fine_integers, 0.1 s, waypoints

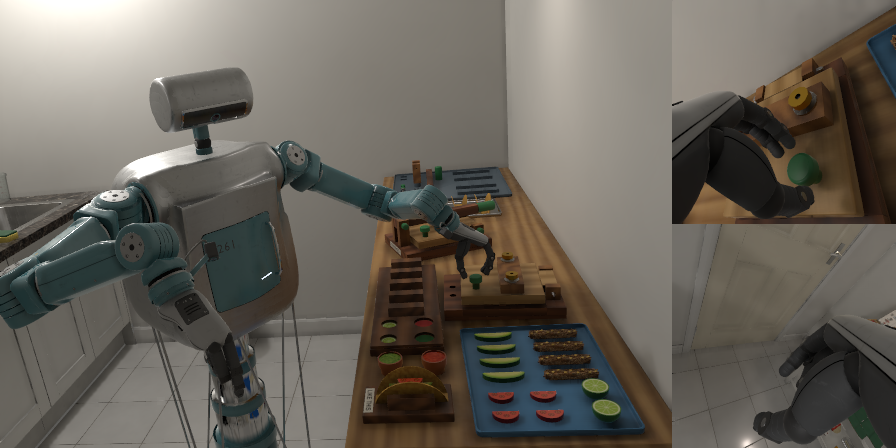R 563 -375 276, 3 16 -99, 97 -25 -1, 29, tips 15 17 124, 15 77 125, 6 43 74. L 481 434 112, 0 0 -100, -51 -86 0, 42, tips 15 -19 124, 24 -75 125, 7 -76 125. Base. Camera 1216 -787 734, -67 68 -31, 73 67 -11
56262,-37465,27560,-23955,-18520,-1905,2851,1451,1685,12417,1480,7749,12539,620,4323,7373,48122,43416,11167,30278,-8278,19,4212,1507,-1860,12410,2391,-7533,12511,669,-7612,12469,0,0,0

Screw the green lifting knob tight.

56286,-37449,27510,-23982,-18533,-1917,2823,1463,1726,12420,1482,7751,12537,621,4326,7386,48661,42825,9567,30265,-8384,-8,3674,1508,-2294,12398,2392,-7396,12490,616,-7423,12471,12,-16,3
